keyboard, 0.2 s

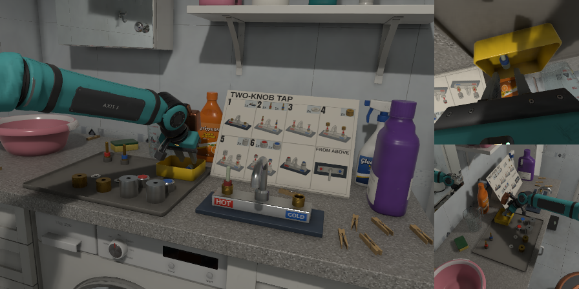R -79 321 1006, 20 76 61, -95 0 32, 32. Camera 381, 1 26 97, 100 -4 0

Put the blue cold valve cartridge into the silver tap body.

> r1
